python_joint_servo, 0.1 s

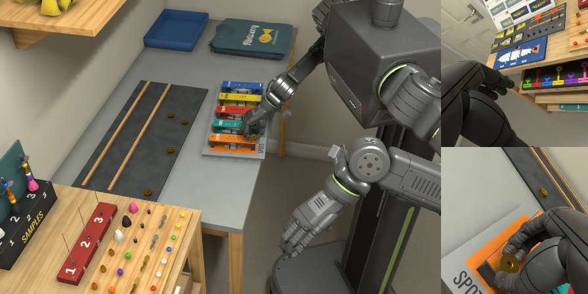R joints -44 43 -9 133 -6 -52 53, 271 -267 888, 0 0 -100, 99 -10 0, 18, tips 14 23 104, 20 53 105, 6 54 105, -8 34 54, -18 33 48. L joints 116 104 -101 136 -109 77 -137, 380 391 1206, 0 0 -100, -99 -17 0, 81, tips 13 10 103, 18 -89 104, 3 -90 105, -11 -90 102, -24 -88 86. Torso joints 873. Base. Camera 668 915 1963, -17 -72 -67, -97 25 -2
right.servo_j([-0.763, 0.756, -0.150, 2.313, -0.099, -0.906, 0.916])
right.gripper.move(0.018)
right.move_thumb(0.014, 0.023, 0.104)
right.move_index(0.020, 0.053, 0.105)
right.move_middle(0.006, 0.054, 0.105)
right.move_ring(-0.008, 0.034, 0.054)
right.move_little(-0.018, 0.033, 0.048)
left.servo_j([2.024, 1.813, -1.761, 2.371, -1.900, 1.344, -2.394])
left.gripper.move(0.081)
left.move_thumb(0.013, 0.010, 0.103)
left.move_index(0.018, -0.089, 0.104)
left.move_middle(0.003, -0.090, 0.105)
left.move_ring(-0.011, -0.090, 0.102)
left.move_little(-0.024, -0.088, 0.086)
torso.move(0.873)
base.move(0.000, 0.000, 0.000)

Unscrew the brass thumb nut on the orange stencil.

right.servo_j([-0.736, 1.120, -0.234, 2.252, 0.112, -0.583, 0.745])
right.gripper.move(0.003)
right.move_thumb(0.014, 0.037, 0.100)
right.move_index(0.019, 0.048, 0.104)
right.move_middle(0.005, 0.049, 0.103)
right.move_ring(-0.008, 0.034, 0.052)
right.move_little(-0.017, 0.033, 0.046)
left.servo_j([2.024, 1.811, -1.761, 2.369, -1.900, 1.343, -2.394])
